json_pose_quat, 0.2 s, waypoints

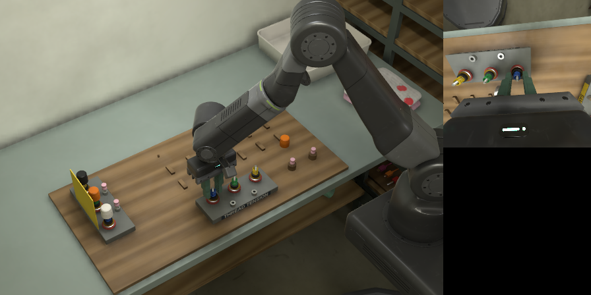R 411 344 851, 0 -1 -100, -1 100 -1, 23. Base. Camera -524 936 2091, 59 -39 -70, -55 -83 0
{"arm": {"position": [0.411, 0.344, 0.851], "rotation": [0.001, 0.004, -1.000, 0.003], "gripper": 0.023}, "base": [0.000, 0.000, 0.000]}

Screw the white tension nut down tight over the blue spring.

{"arm": {"position": [0.412, 0.343, 0.866], "rotation": [-0.001, 0.017, -1.000, 0.000], "gripper": 0.029}}
